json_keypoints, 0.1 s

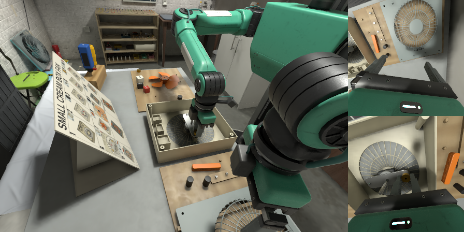R 570 74 855, 0 -1 -100, 23 97 -1, 24. L 687 351 1015, 0 1 -100, 57 82 1, 110. Base. Camera 874 393 1302, -39 -64 -66, -89 45 8
{"right": {"points": [569.7, 74.9, 975.1, 564.6, 52.7, 855.2, 574.5, 95.5, 854.9]}, "left": {"points": [686.8, 349.7, 1135.4, 723.7, 404.3, 1015.9, 649.6, 297.4, 1015.0]}, "base": [0.0, 0.0, 0.000]}

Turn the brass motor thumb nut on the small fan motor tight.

{"right": {"points": [570.1, 75.3, 974.1, 565.9, 57.9, 854.2, 573.8, 90.8, 853.9]}, "left": {"points": [686.7, 349.7, 1135.4, 723.5, 404.4, 1016.0, 649.5, 297.6, 1014.9]}, "base": [0.1, 0.2, 0.000]}
